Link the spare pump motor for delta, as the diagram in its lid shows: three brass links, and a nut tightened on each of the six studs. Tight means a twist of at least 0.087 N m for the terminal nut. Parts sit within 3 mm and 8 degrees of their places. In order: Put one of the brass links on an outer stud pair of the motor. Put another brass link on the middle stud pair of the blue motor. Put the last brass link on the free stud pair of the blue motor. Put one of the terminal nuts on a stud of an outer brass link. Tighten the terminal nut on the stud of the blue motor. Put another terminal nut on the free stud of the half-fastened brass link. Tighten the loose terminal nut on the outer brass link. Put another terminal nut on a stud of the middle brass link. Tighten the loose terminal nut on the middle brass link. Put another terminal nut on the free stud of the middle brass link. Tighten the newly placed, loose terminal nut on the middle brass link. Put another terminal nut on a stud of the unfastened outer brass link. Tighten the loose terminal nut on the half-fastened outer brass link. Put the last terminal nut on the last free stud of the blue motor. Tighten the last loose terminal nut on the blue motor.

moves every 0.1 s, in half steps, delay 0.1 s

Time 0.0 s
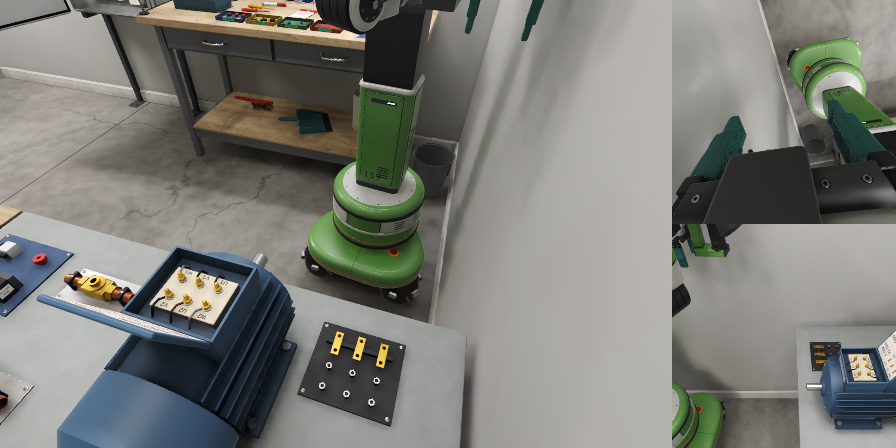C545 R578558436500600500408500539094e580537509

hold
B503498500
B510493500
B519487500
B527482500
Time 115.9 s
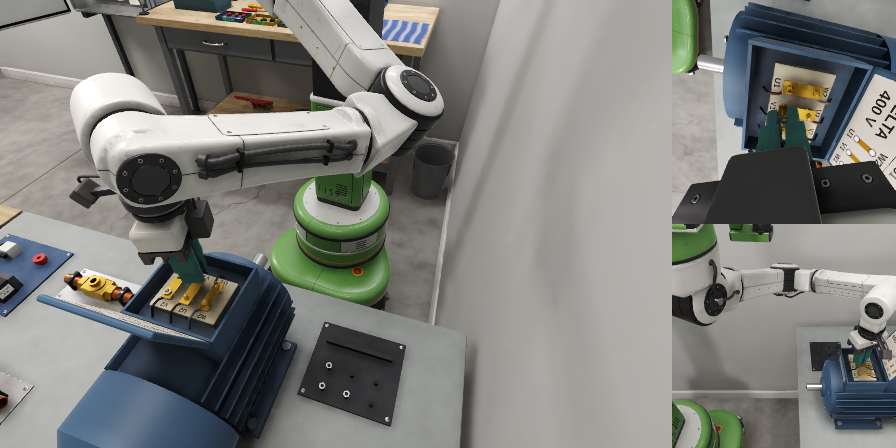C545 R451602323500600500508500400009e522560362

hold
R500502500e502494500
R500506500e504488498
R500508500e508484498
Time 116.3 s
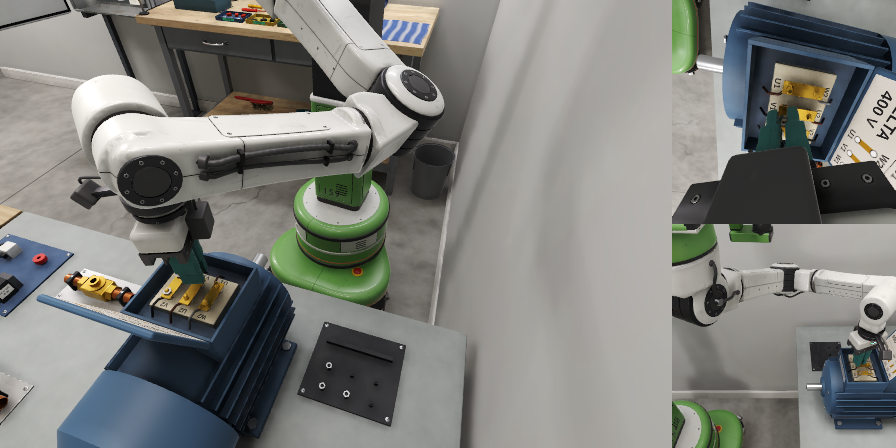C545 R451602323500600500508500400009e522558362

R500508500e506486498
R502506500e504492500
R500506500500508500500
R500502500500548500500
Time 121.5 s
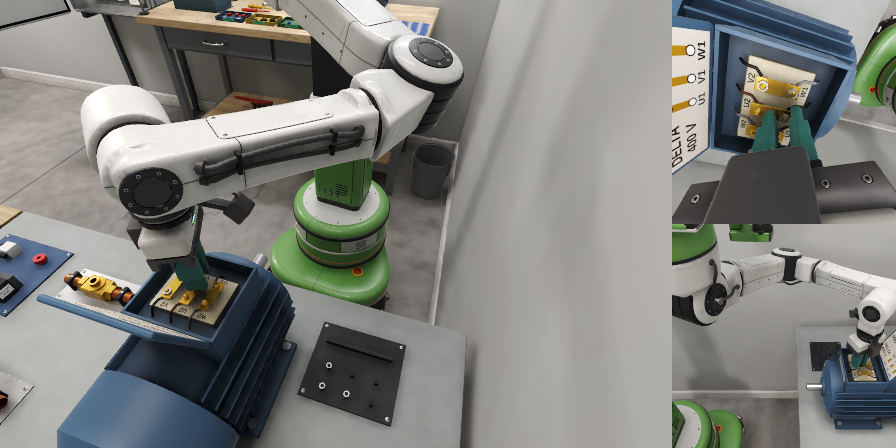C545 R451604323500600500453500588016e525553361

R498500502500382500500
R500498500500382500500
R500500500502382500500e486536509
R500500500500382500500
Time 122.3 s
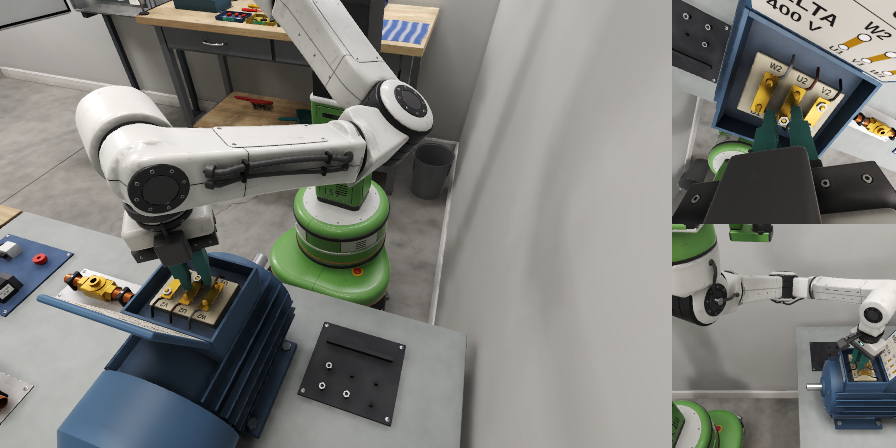C545 R451604323500600500415500447016e518568365

R498498502500382500500e475540513
R500500502500382500500e477534511
R500500500500386500500e486520507
R500500500500424500500
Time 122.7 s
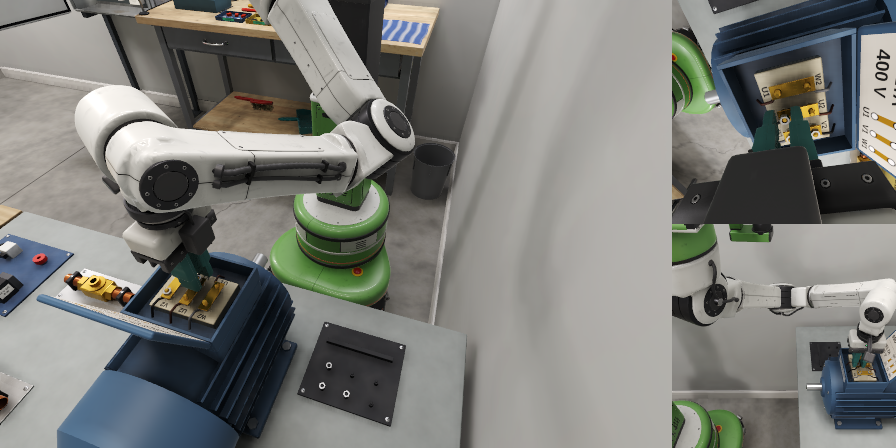C545 R451604323500600500485500401016e514576368

hold
hold
hold
R500498500500500500484
hold
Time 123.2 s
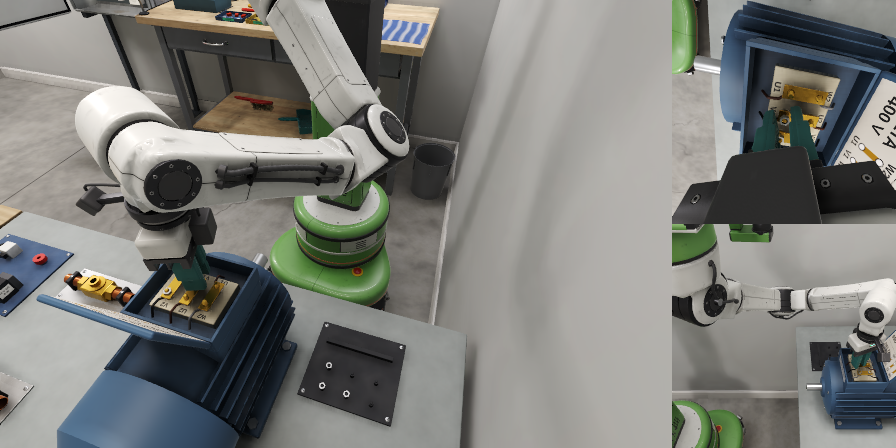C545 R451604323500600500508500400016e513576368

hold
R500500500
hold
hold
hold
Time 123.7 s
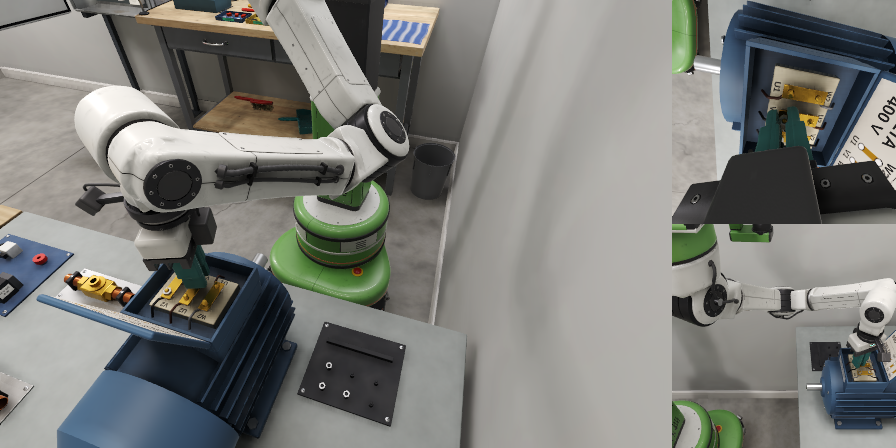C545 R451604323500600500508500400009e513576368

hold
R498500500500522500500e521466487
R498500500500568500500e552404467
R498500500500604500500e564366458
R500500500500616500500e540392468
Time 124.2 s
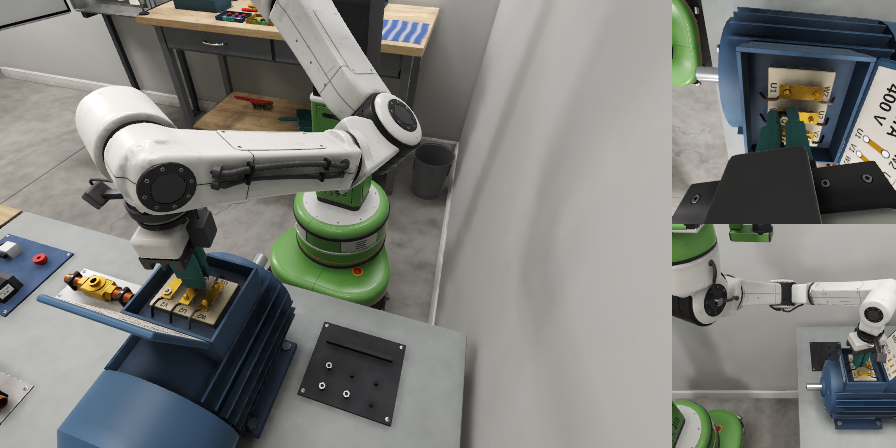C545 R451604323500600500466500406009e522560362

R500500500498618500500
R500500500498620500500e509460489
R500500502500620500500
R500500502500620500500
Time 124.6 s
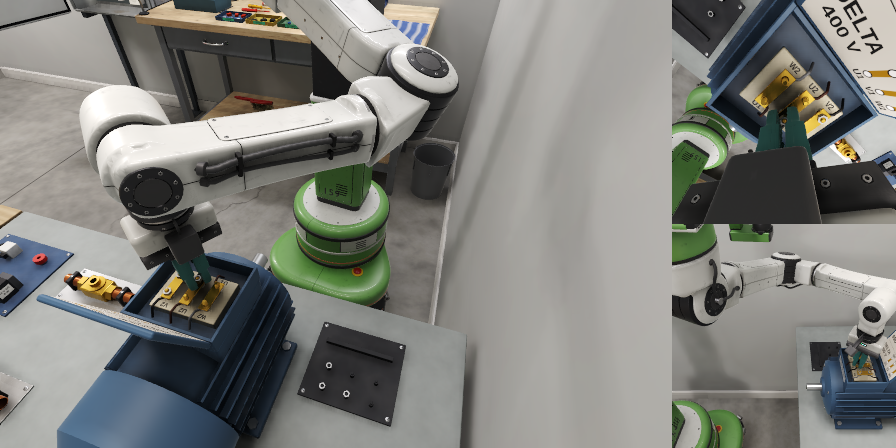C545 R451604323500600500410500456009e525549360

R500500502500618500500e503466490
R500500502500618498500
R500500502500618498500
R500500502500616500500
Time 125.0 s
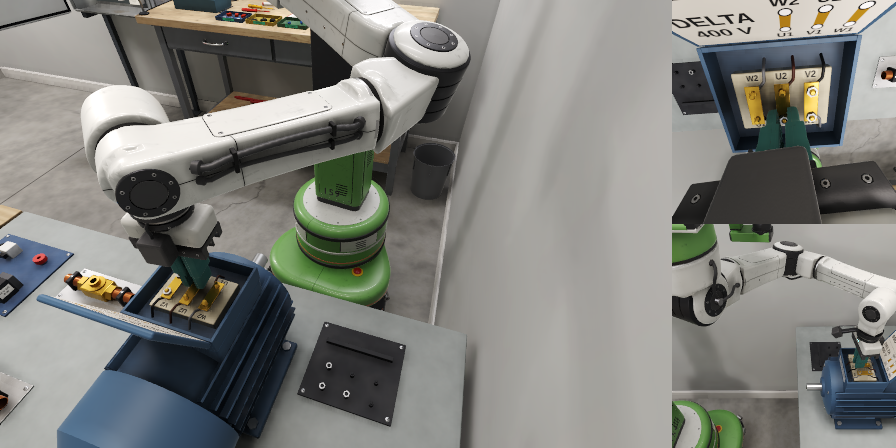C545 R451604323500600500408500540009e526543358

R500498500500614500500
R500498500500616500500
R500498500500618500500
R500498500500620500500
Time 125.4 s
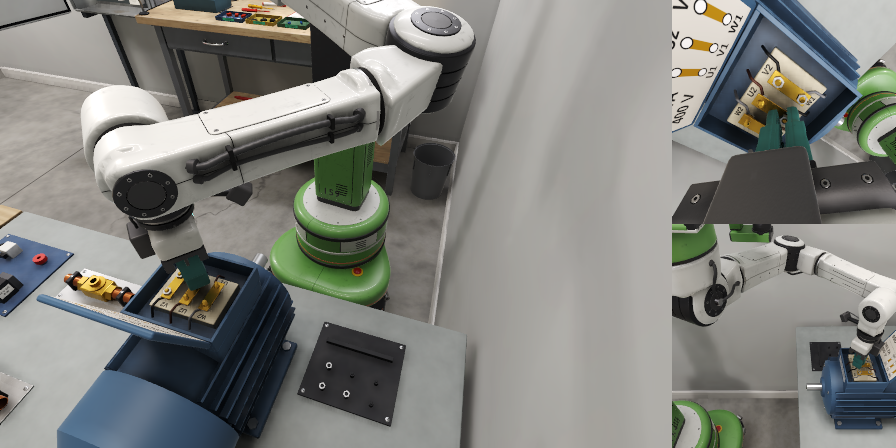C545 R451604323500600500470500595009e526540357

R502498500500620500500
R500498500500618500500e500474494
R500498500500618500500
R500498500500618500500
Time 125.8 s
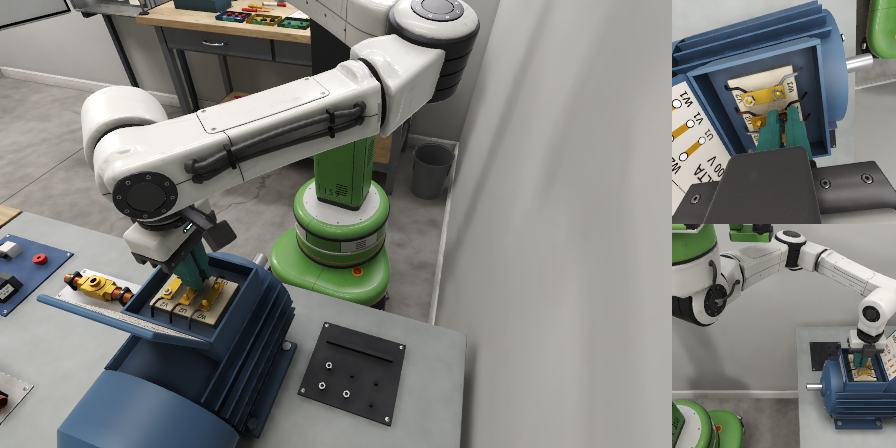C545 R451604323500600500562500578009e526535356

R500498500498620500500e500508502
R500498500498620500500
R500498500500618500500
R500498500500618500500
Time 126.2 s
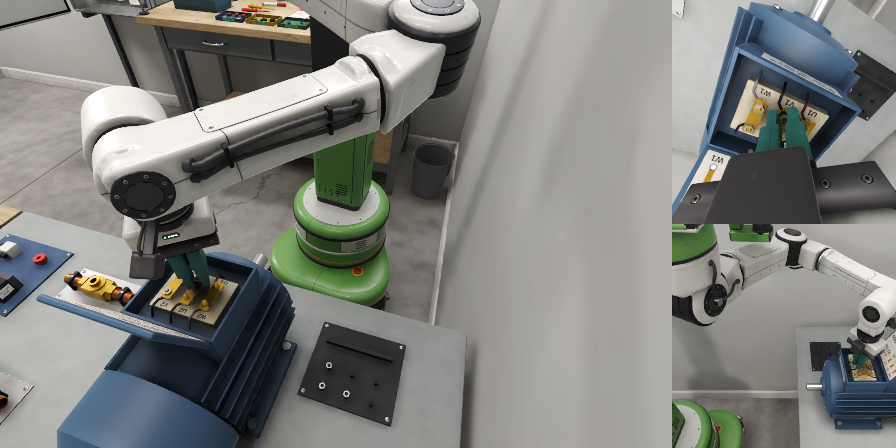C545 R451604323500600500599500513009e526535356

R500498500500600500500e500500500
R500498500500556500500
R500498500500518500500
hold
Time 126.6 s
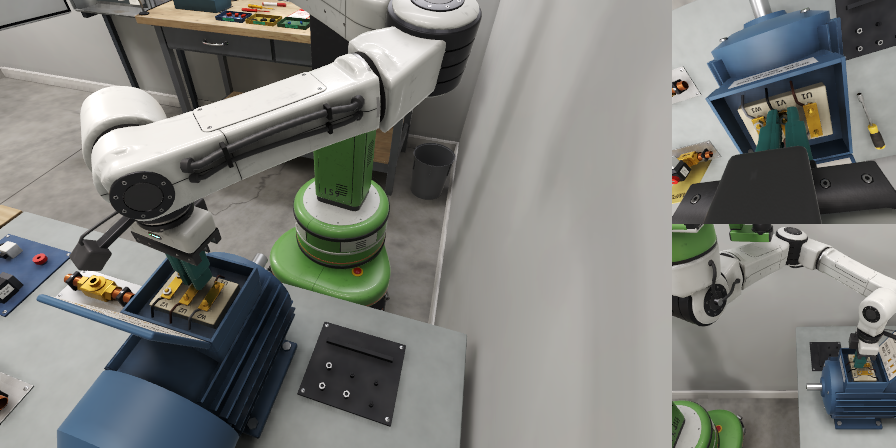C545 R451604323500600500590500457009e526535356

hold
R500498500500500500510
R500498500500500500507
hold
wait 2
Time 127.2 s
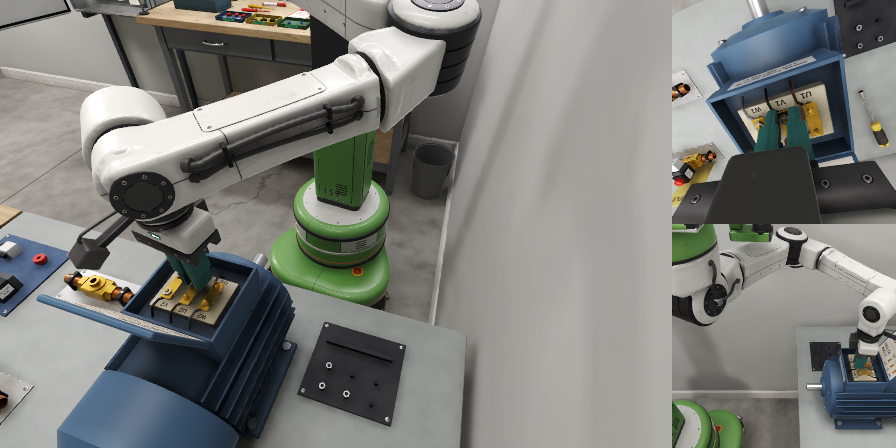C545 R451604323500600500590500457019e526535356

hold
R500500500500482500500
R500500500500438500500
R500500500500400500500
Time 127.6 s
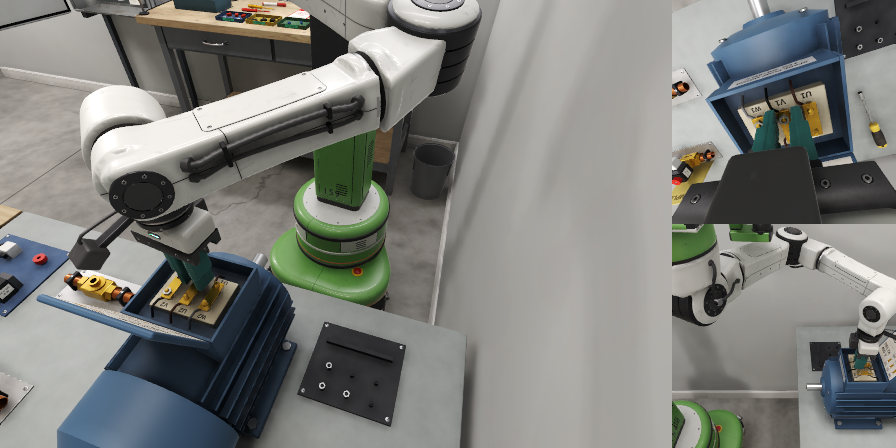C545 R451604323500600500597500476016e526536356

R500500500500384500500e502520506
R500500502500380500500
R500498502500380500500
R500500502500382500500e498522506
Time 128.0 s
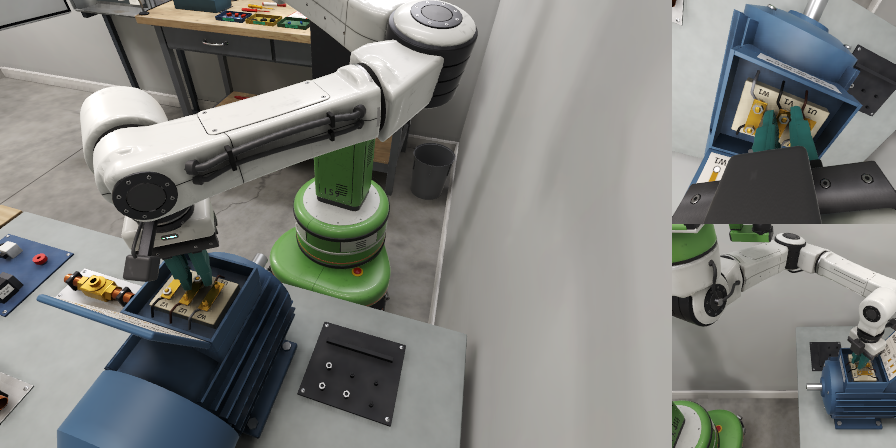C545 R451604323500600500587500549016e526541358

R500500500500382498500
R500500500500382498500
R500500500500380500500
R500498502500380500500e496530508
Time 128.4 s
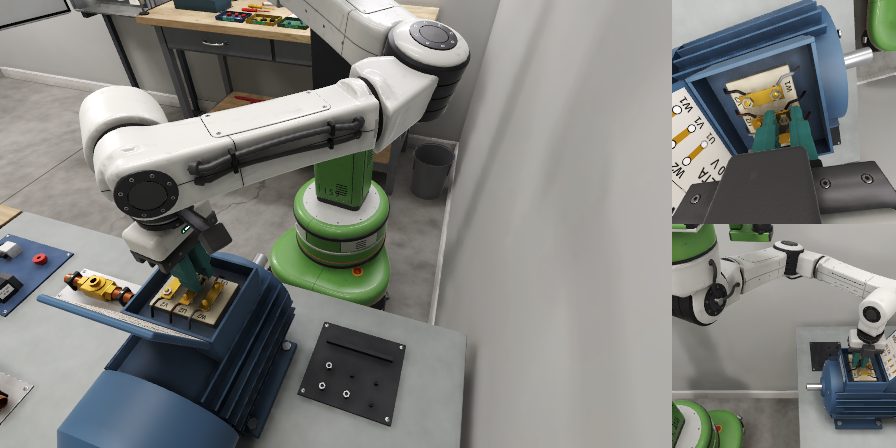C545 R451604323500600500508500600016e525547359

R500498502500382500500
R500500500500382500500e492528506
R500500500500382500500
R500500500500382498500
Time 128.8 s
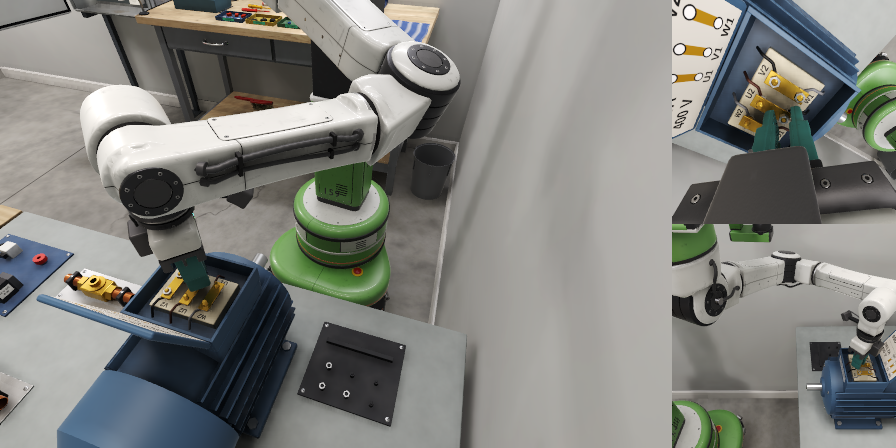C545 R451604323500600500429500570016e524554361

R498500500500380500500e488534509
R498500500500380500500
R500498500500382500500
R500500502500382500500e485540513
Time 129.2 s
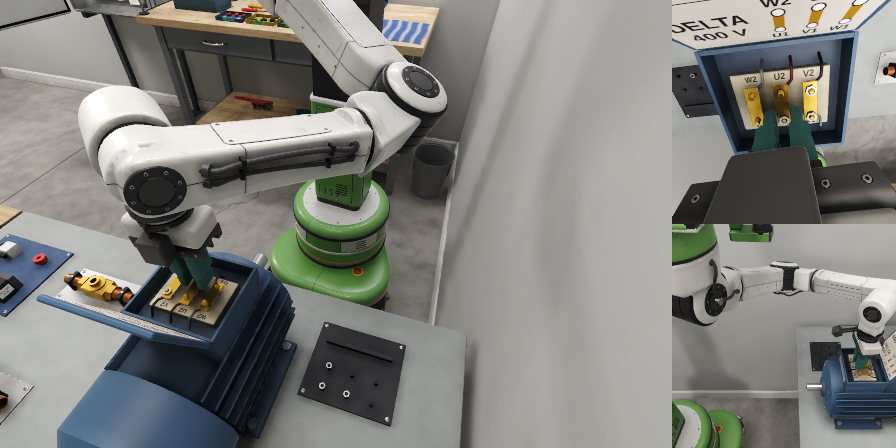C545 R451604323500600500400500491016e521562363

R500500500500382500500
R500500500500382500500
R500500500500382500500e477540511
R500500500500380498500
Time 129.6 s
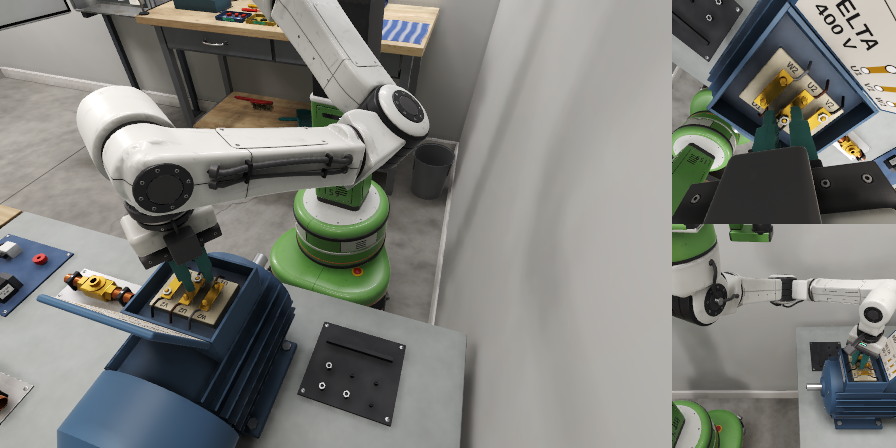C545 R451604323500600500434500425016e517571366

R500498500500380498500e477534509
R498498500500400500500e486520507
R500498500500444500500
hold
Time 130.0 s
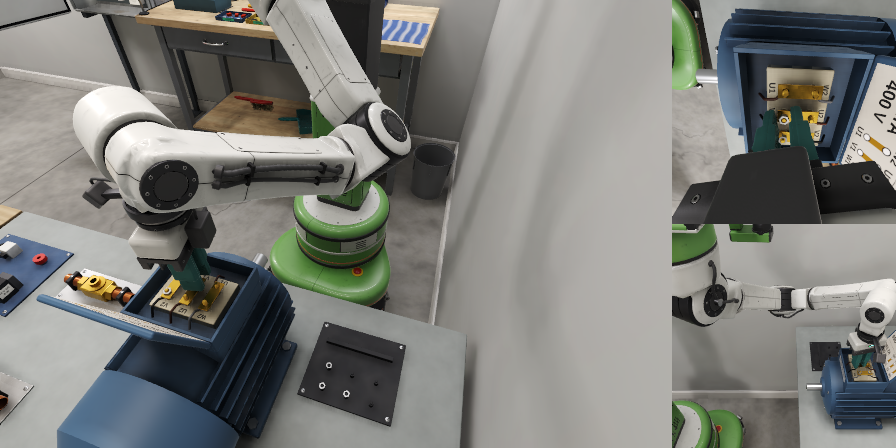C545 R451604323500600500505500400016e513576367

hold
R500500500500502500484
hold
hold
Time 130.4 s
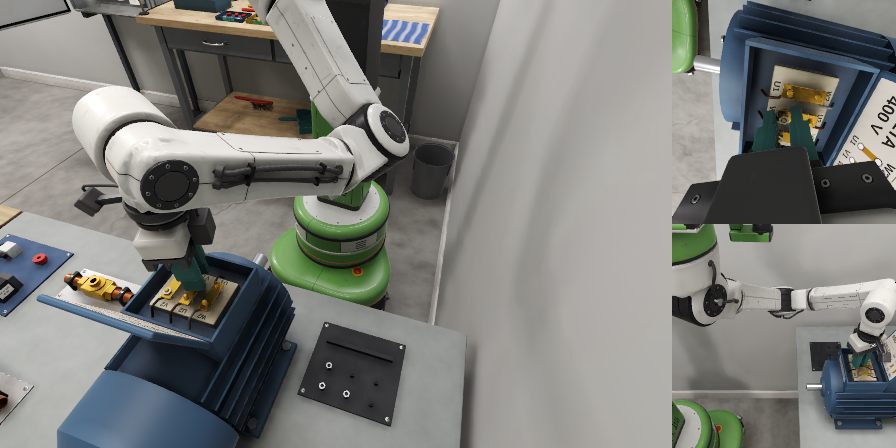C545 R451604323500600500508500400016e513576367

hold
hold
hold
R500500500498502500500
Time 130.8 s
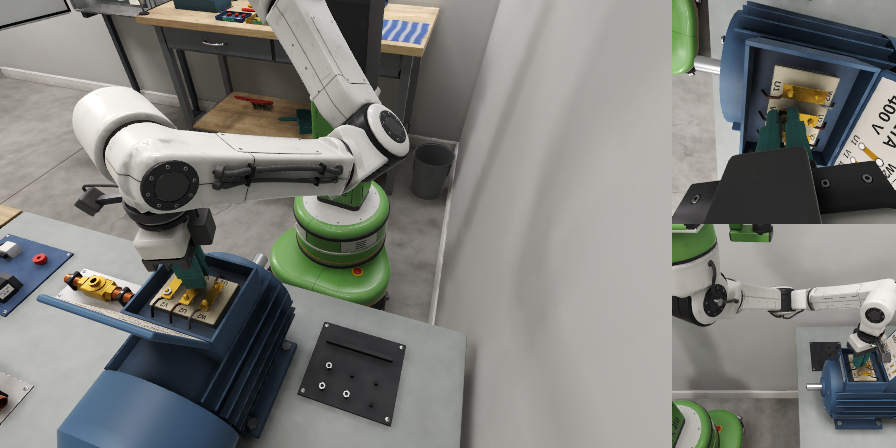C545 R451604323500600501508501400009e513576367

R500498500498538500500e535448484
R498500500500586500500e564380460
R500500500500612500500e558368459
R502500500500618500500
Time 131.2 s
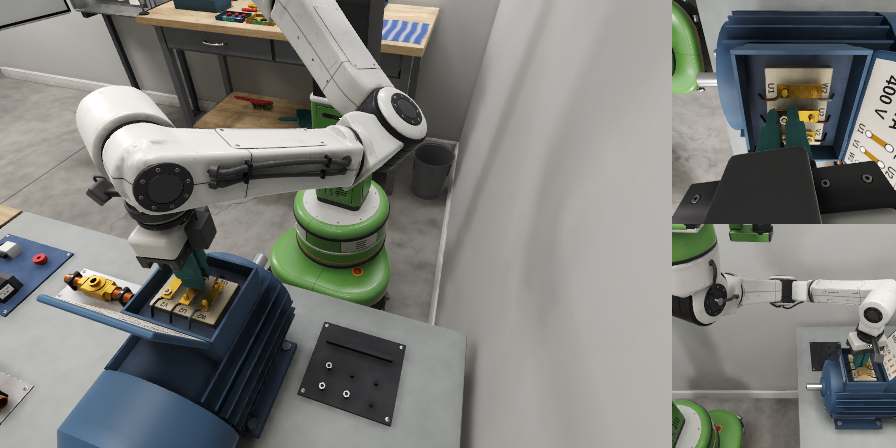C545 R451604323500600500468500405009e523558362

R502500500500620498500e513448485
R500500500500620498500
R500500500500618500500e507462490
R500500500500618500500
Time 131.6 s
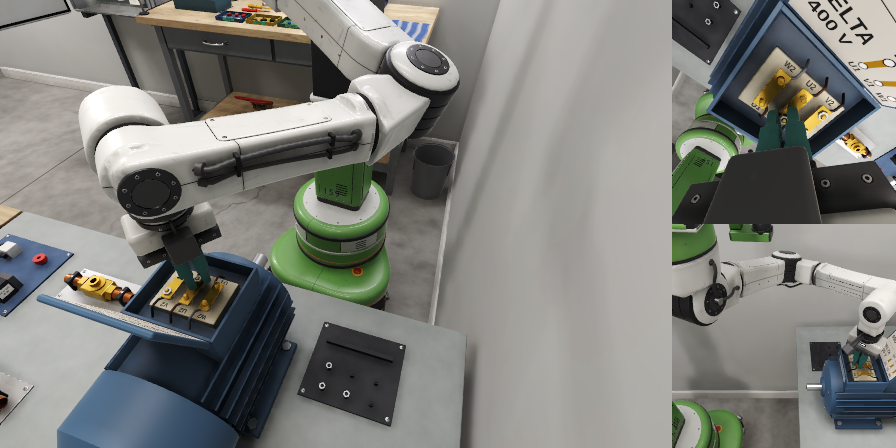C545 R451604323500600500403500474009e525549359

R500498500500618500500
R500498500500618500500e504468492
R500498500500618500500
R500498500500616500500
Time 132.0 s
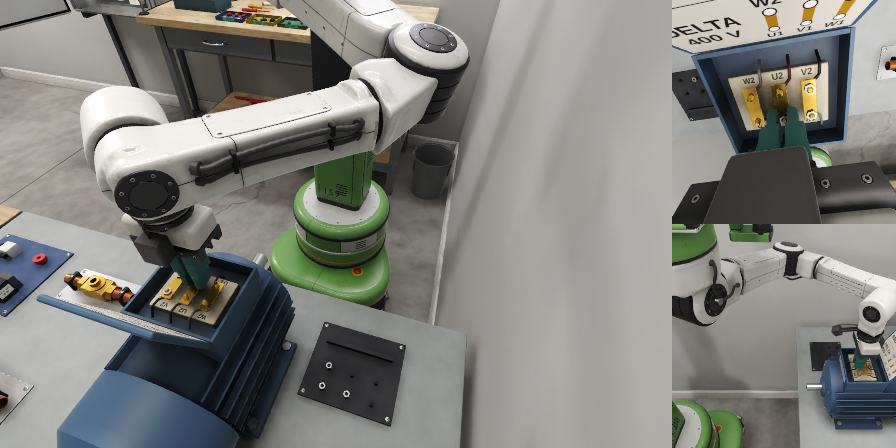C545 R451604323500600500418500557009e526542358

R500498500500616500500
R500498500500616500500
R500498500500618500500
R500498500500618500500
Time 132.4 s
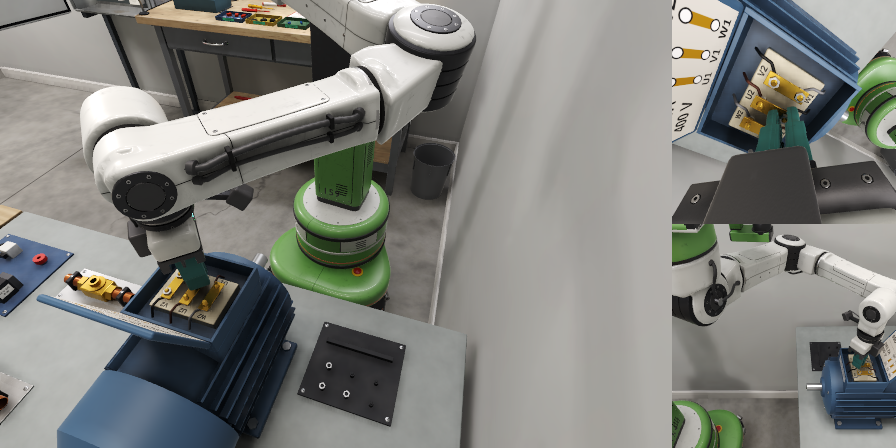C545 R451604323500600500478500598009e526539357

R500498500500618500500
R500498500500620500500e502478496
R500498500500620500500
R500498500500618500500e502494500
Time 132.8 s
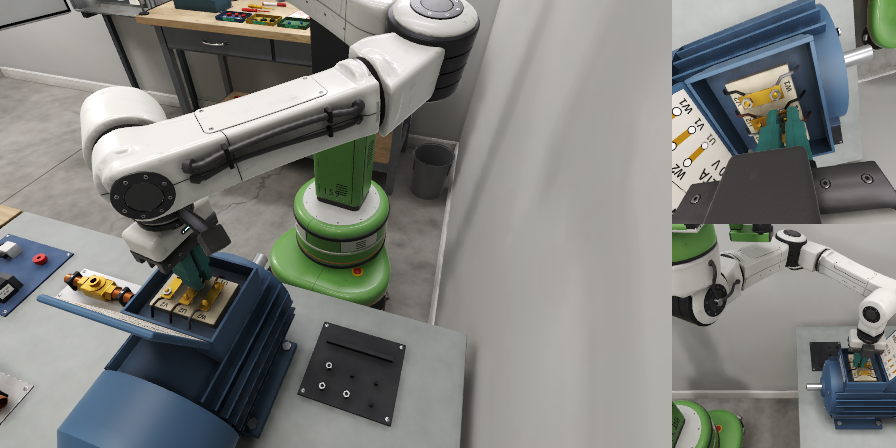C545 R451604323500600500561500579009e526535356

R500498500500618500500e500508502
R500498500500620500500
R500498500500620500500
R500498500500618500500
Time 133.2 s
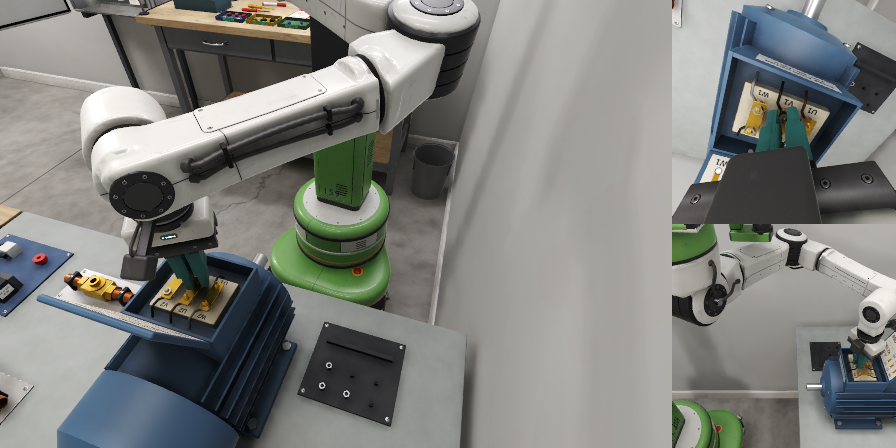C545 R451604323500600500600500493009e526535356

R500498500500584500500e500500500
R500498500500536500500
R500498500500508500500
hold
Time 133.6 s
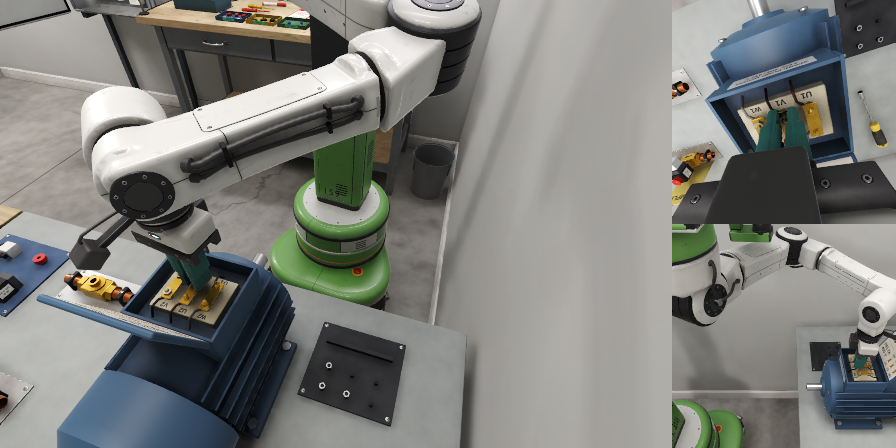C545 R451604323500600500590500457009e526535356

R500498500500500500510
R500498500500500500507
hold
hold
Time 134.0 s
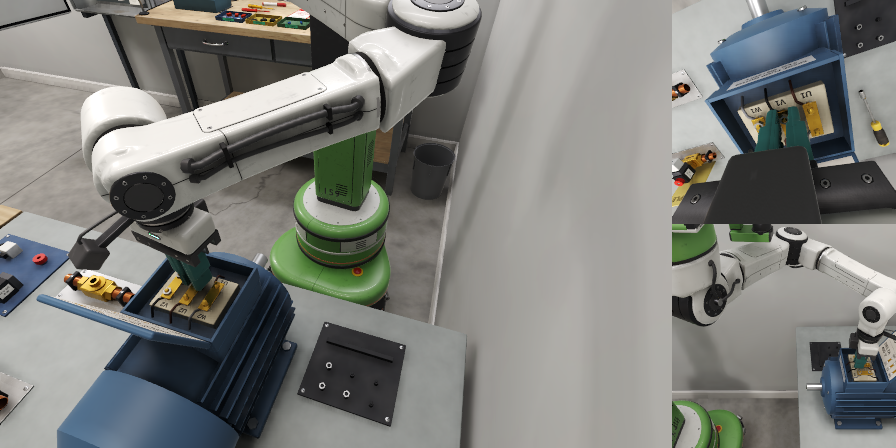C545 R451604323500600500590500457019e526535356

R500498502500498500500
R500500502500464500500
R500500500500418500500
R500500500500390500500
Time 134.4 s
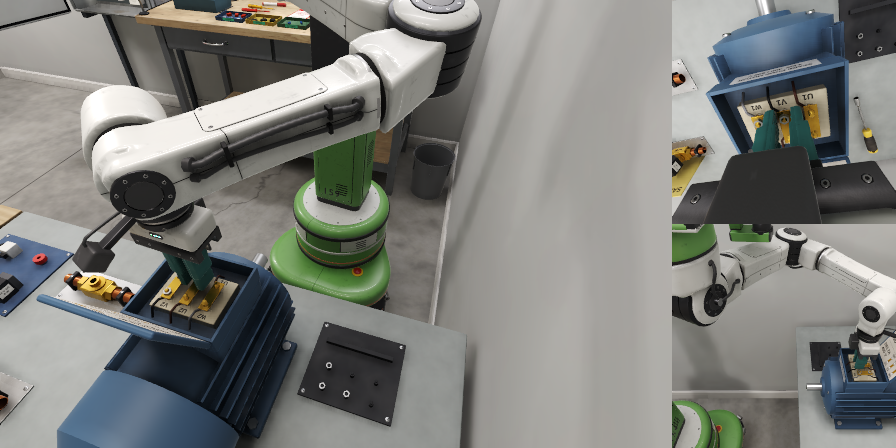C545 R451604323500600500600500494016e526537356

R500500500500384500500e500516504
R500500502500382500500
R500500502500380500500
R500500502500380500500
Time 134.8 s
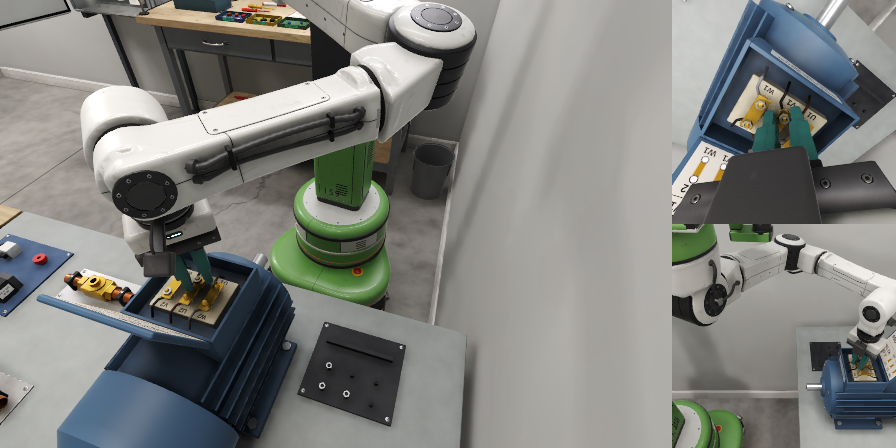C545 R451604323500600500576500565016e526542358

R500498500500382500500e498524506
R502498500500382500500
R500500500500382500500
R500500502500382500500e494528506
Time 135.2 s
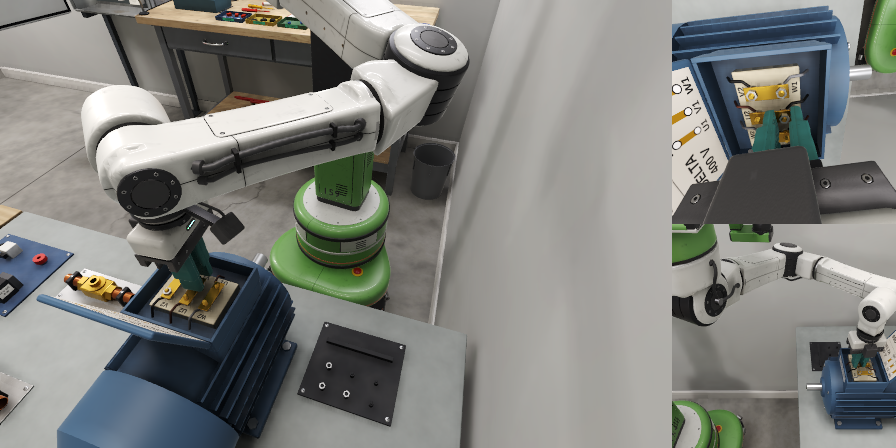C545 R451604323500600500500500600016e525548359

R500500502500380498500
R500500500500380500500
R498500500500382500500e490534509
R500500500500382500500
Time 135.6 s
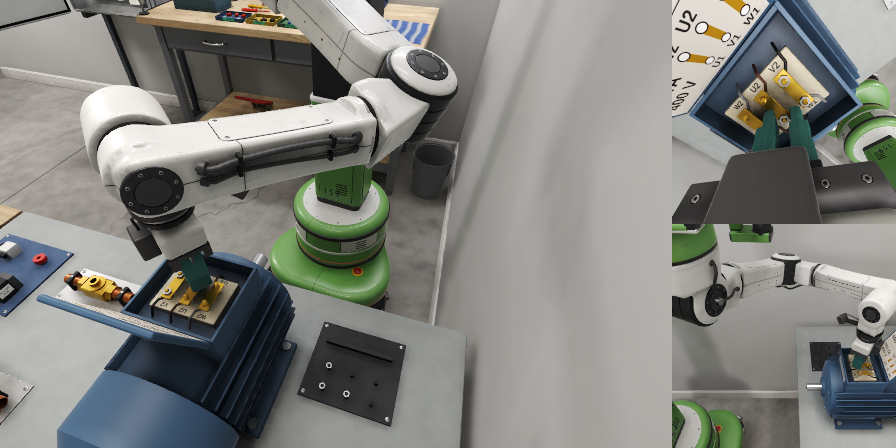C545 R451604323500600500417500555016e524555361

R500498500500382500500
R498500500500380500500e486536509
R498500500500380500500
R500500500500382500500
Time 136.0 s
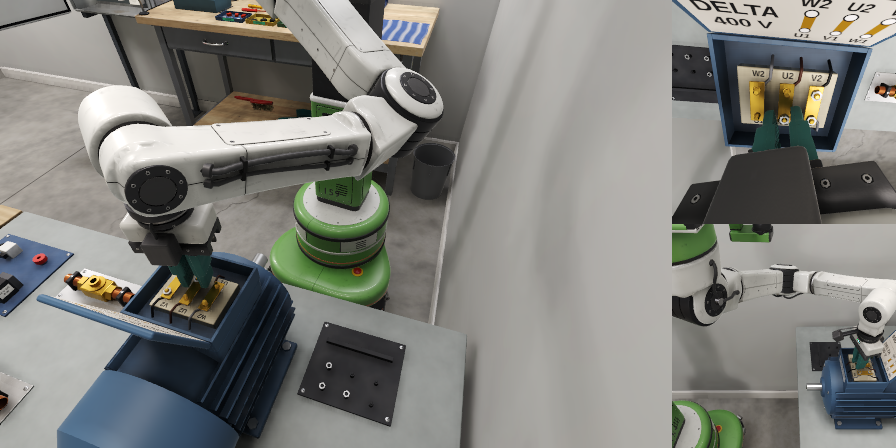C545 R451604323500600500402500482016e521563363

R500498500500382500500e481540513
R500498500500382500500
R498500500500382500500e479540513
R500500500500382500500
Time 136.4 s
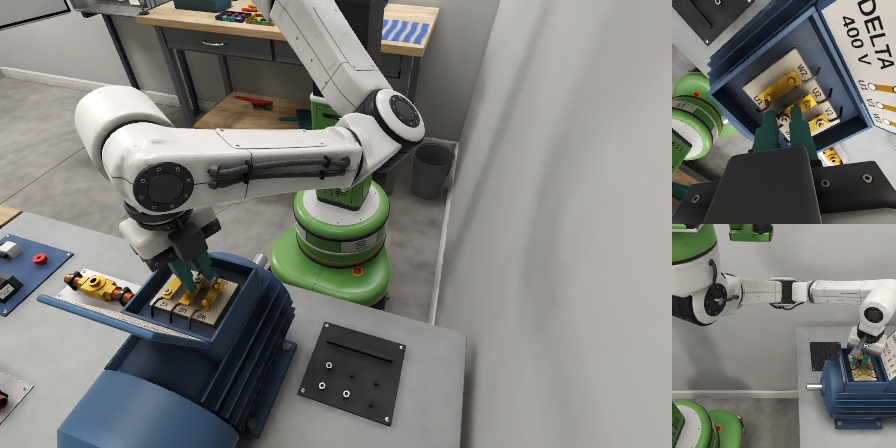C545 R451604323500600500450500413016e516572366

R500500500500382500500e481532511
R500500502500416500500
R500500502500462500500e498502500
hold
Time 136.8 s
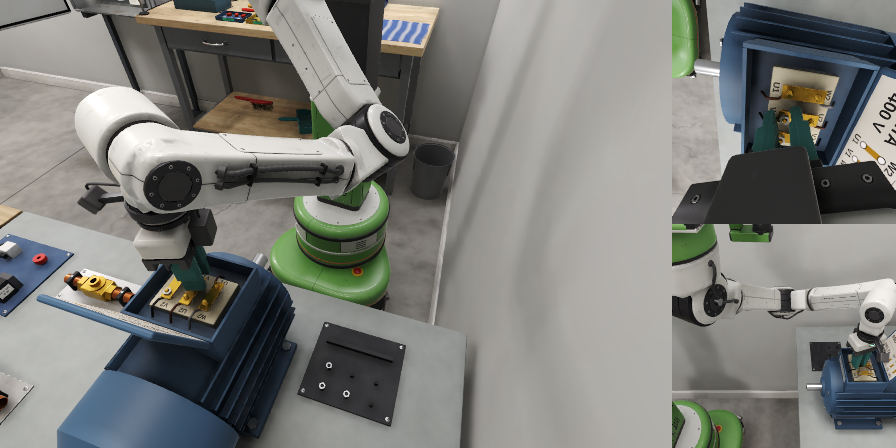C545 R451604323500600500509500400016e514576368

hold
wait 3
R498500500
hold
hold
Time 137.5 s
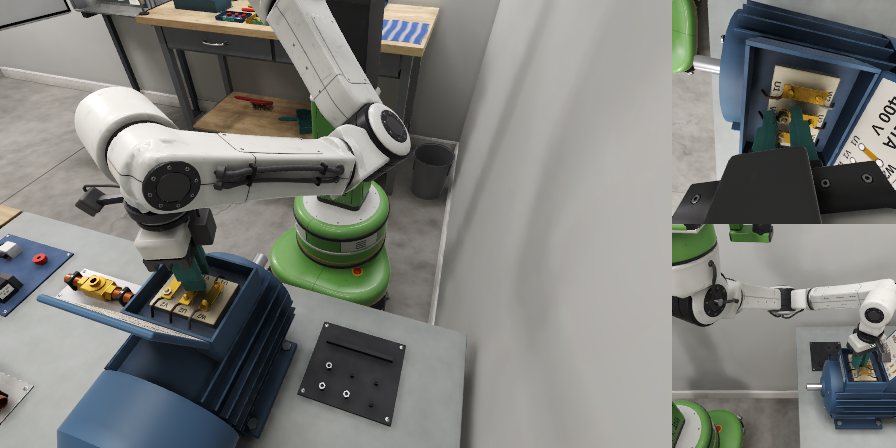C545 R451604323500600500508500400016e514576368

hold
R500500502500500500484
hold
hold
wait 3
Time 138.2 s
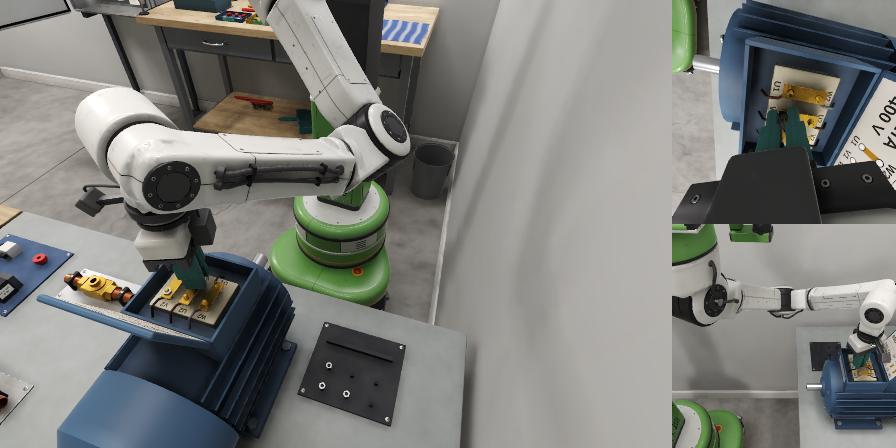C545 R451605323500600500508500400009e514576368

R500498500500516498500e512482493
R500498500500560498500e545422473
R500498500500598500500e564370458
R502498502500614500500e548384465
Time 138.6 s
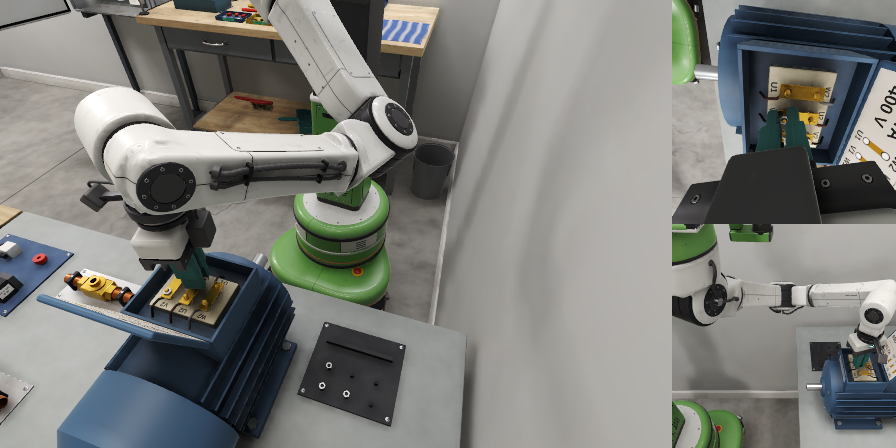C545 R451605323500600500480500402009e521562363

R502498502500618500500
R500498502500620500500e511454487
R500498500500618500500
R500498500500618498500
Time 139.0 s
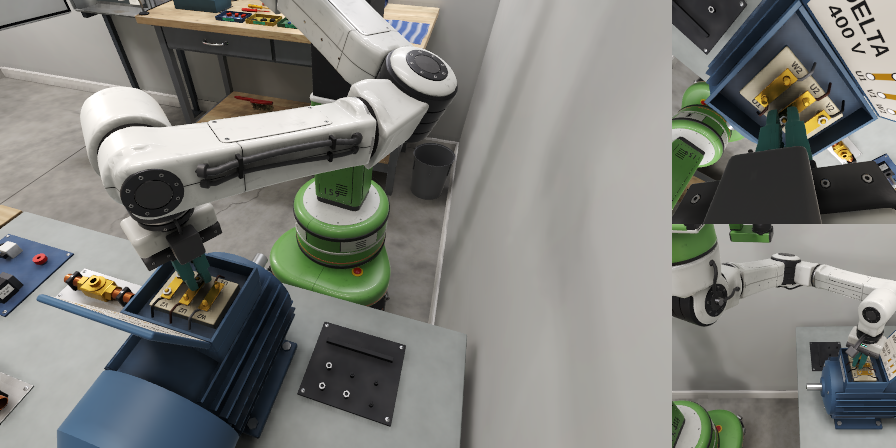C545 R451605323500600500408500461009e525550360

R500498500500618498500e503468490
R500498500500620500500
R500498500500618500500e504468492
R500498500500616500500
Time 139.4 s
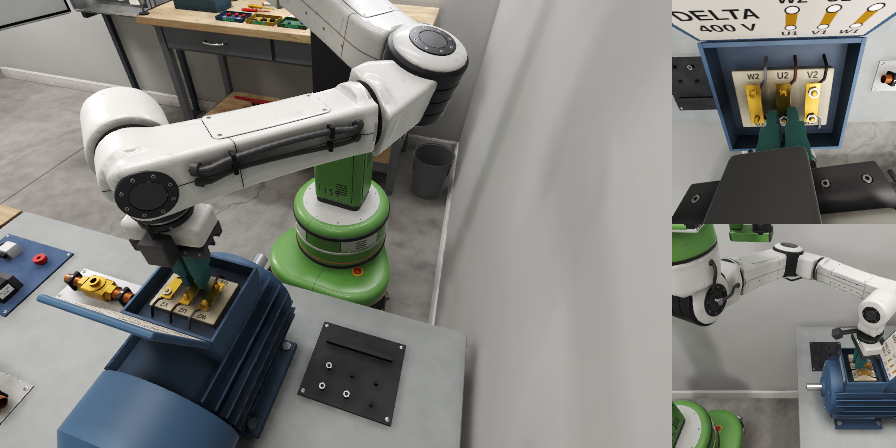C545 R451605323500600500411500546009e526543358

R500498500500614500500e504486498
R500498500500616500500
R498498500500618500500
R498498500500618500500e502474494
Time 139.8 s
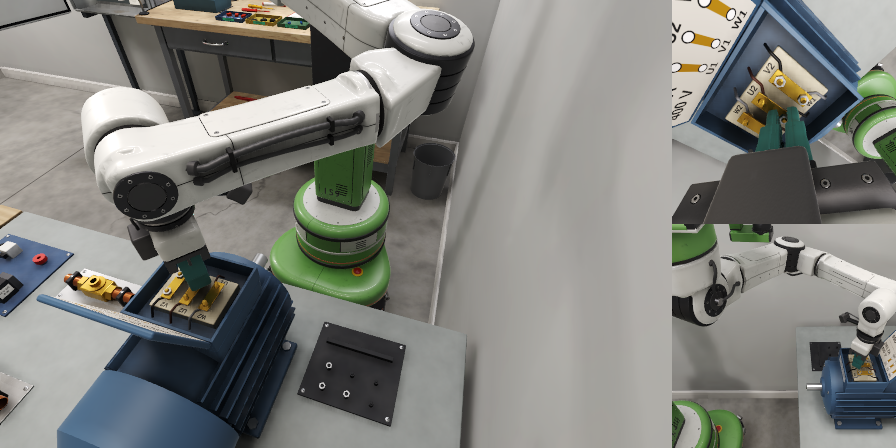C545 R451605323501600500476500597009e526540357

R498498500500620502500
R498498500500620500500
R498498502500618500500e500476494
R498498502500618500500
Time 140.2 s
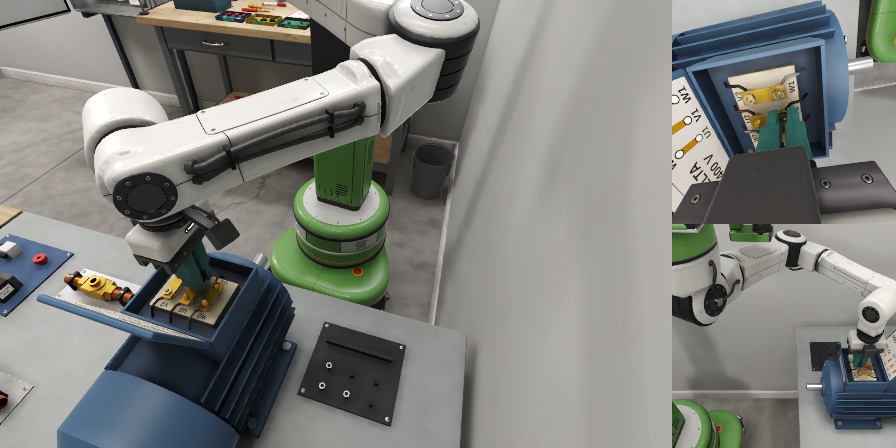C545 R451605323501600500550500587009e526535356

R498498502502620500500e502506502
R498498502502620500500
R498498502502618500500
R498498502500618500500
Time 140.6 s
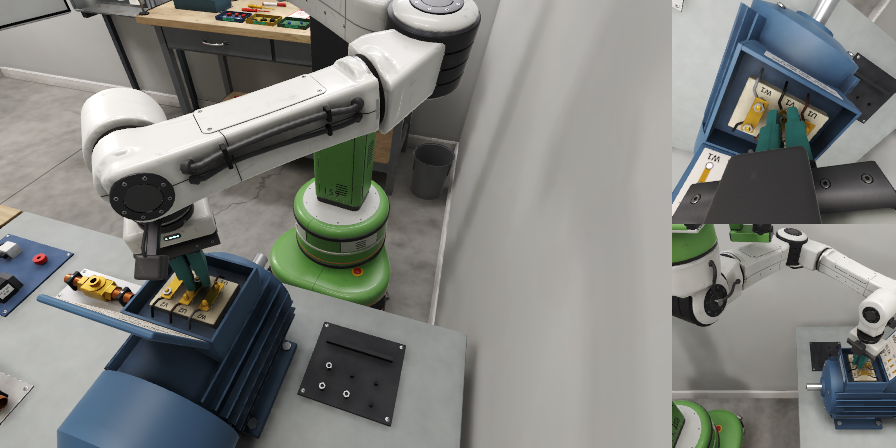C545 R451605323501600500598500518009e526535356

R500496502500608502500e504500504
R500496502502566500500
R500496502502524500500
hold
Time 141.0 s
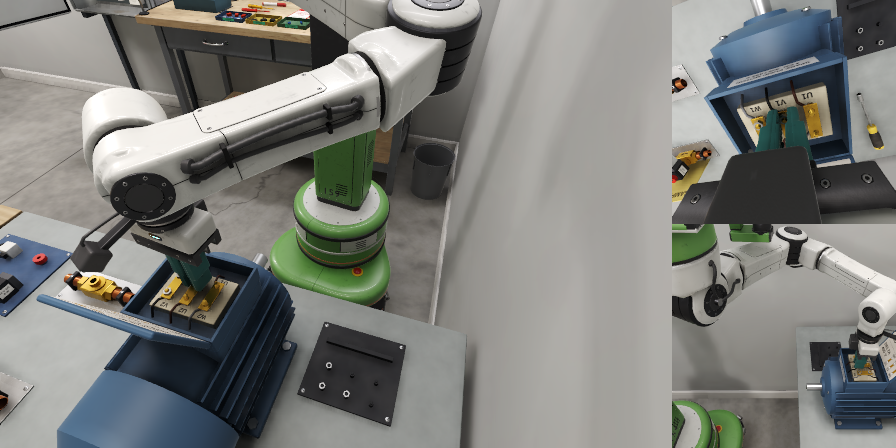C545 R451605323500600500591500458009e526535356

hold
R500496502500498500510
R500496502500498500507
hold
R500496502500500500500
hold
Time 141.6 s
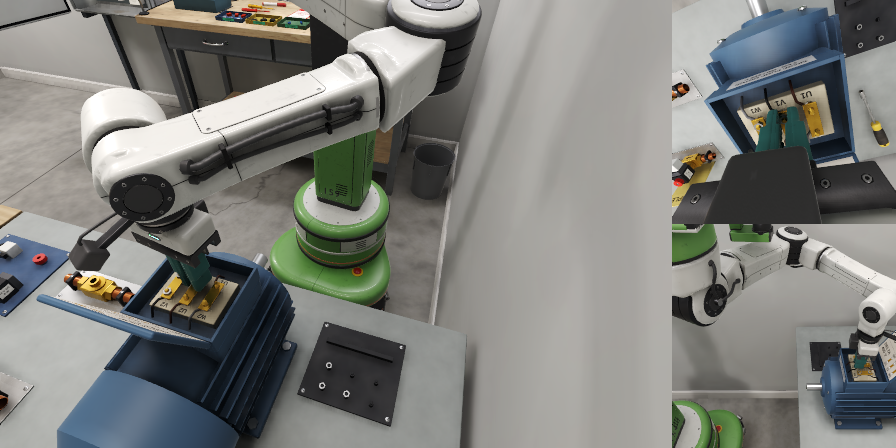C545 R451604323500600500590500457019e526534356

hold
R500500500500488500500
R500500500500446500500
R502500500500404500500
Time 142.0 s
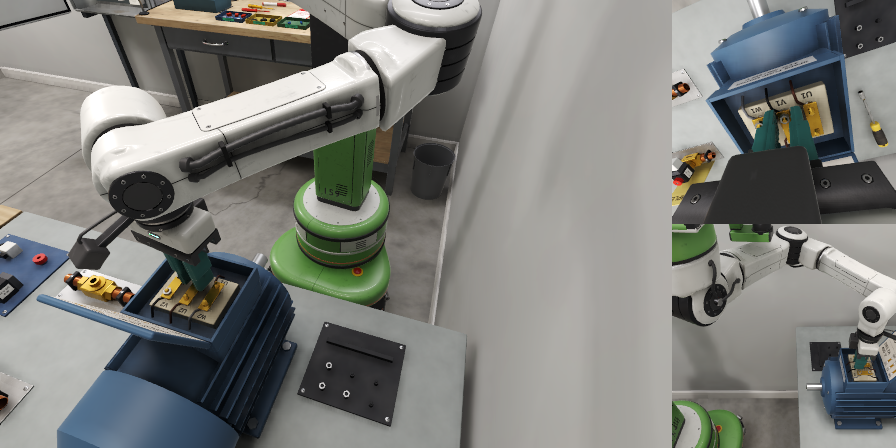C545 R451604323500600500596500472016e526536356

R502500500500386500500
R500500502500382500500e500522506
R500500502500380500500
R500500500500380500500
